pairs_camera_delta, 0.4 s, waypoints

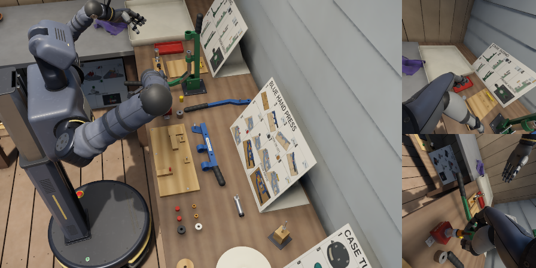R -162 -180 1549, 41 44 80, -42 -68 59, 16, tips 15 25 124, 15 69 125, 6 43 74, -10 40 66, -21 39 59. L -274 -488 1636, 77 54 35, -12 65 -75, 96, tips 15 12 123, 21 -106 124, 4 -106 125, -13 -107 122, -28 -104 102. Base. Camera 1172, 1 -66 -75

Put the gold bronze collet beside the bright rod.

R: position x=+0 y=+11 z=+13 rotation rx=-0.2 ry=-0.2 rz=-0.1 grip=-12 thumb thumb_x=-1 thumb_y=+8 thumb_z=+0 index index_x=+0 index_y=-9 index_z=+0 middle middle_x=+0 middle_y=+0 middle_z=+0 ring ring_x=+0 ring_y=+0 ring_z=+0 little little_x=+0 little_y=+0 little_z=+0 | L: position x=+1 y=+0 z=+0 | base forward=+0 left=+0 turn_left=+0.0
